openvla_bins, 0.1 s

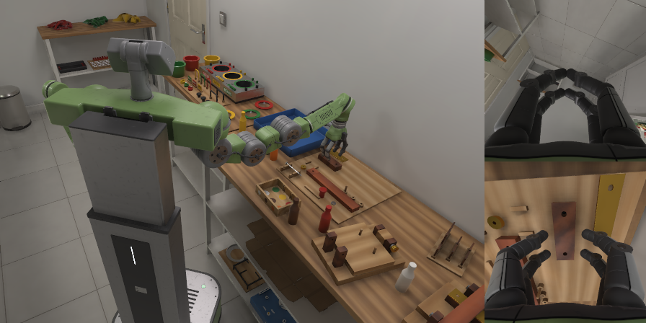R 414 -36 1582, -4 81 59, 86 -27 43, 51, tips 18 -34 146, 18 33 147, -18 34 147, -18 -34 147. L -775 -228 1564, -23 16 96, -74 61 -28, 0, tips 18 8 146, 18 -5 146, -18 -7 146, -18 6 146. Base. Camera 961, 4 -80 -59

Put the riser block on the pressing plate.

128 127 128 128 128 128 105 128 128 128 128 128 128 128 128 128 128 128 128 128 128 128 128 128 128 0 128 128 128 128 128 128 128 128 128 128 128 128 128 128 128
